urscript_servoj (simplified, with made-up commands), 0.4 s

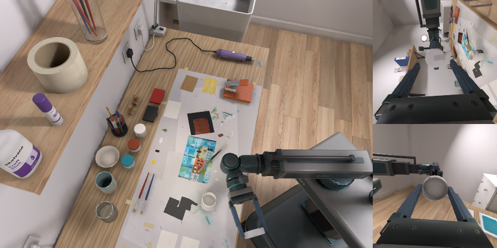R joints 30 25 2 90 -105 90, 482 -155 299, 26 97 -1, 97 -26 -1, 67. L joints -3 64 45 90 -102 0, 499 -88 301, -26 -97 0, 0 0 -100, 80. Torso joints 572. Camera 741 -158 1252, -25 -41 -88, -87 50 1
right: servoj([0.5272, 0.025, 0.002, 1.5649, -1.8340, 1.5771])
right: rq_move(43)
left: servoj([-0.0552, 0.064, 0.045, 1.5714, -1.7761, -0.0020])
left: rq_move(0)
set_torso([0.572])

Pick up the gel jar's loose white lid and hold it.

right: servoj([0.5223, 0.025, 0.002, 1.5736, -1.8332, 1.5777])
right: rq_move(75)
left: servoj([-0.0648, 0.064, 0.045, 1.5723, -1.7665, -0.0019])
